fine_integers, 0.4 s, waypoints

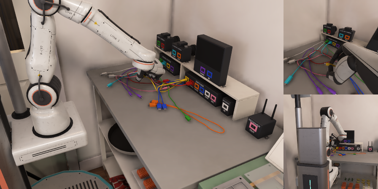R 539 90 936, -10 51 -85, 91 39 12, 0, tips 25 54 154, 26 80 155, 9 64 89, -14 61 79, -31 59 72. Base. Camera 55 -946 1504, 36 78 -51, 91 -42 -1
53910,8968,93571,-14544,-22869,-5462,0,2455,5442,15378,2603,7952,15545,909,6423,8914,-1406,6069,7949,-3144,5900,7203,0,0,0

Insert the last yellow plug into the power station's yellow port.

56376,13108,93284,-19179,-18941,-6941,0,2866,8212,13683,3197,5375,13859,910,6428,8910,-1422,6095,7929,-3015,5911,7266,13,-4,0
